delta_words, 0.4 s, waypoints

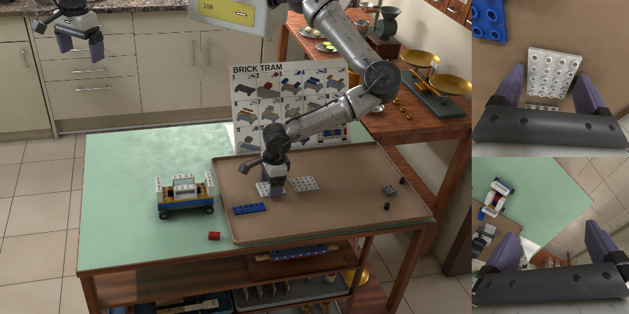R -375 521 1100, 0 100 0, -88 0 47, 94. L 142 933 1075, -1 100 0, -25 0 97, 73. Base. Camera 958, 2 61 79, 100 -4 0

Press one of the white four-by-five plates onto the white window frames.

L right 0 tipaway 0 close 40 B500500500
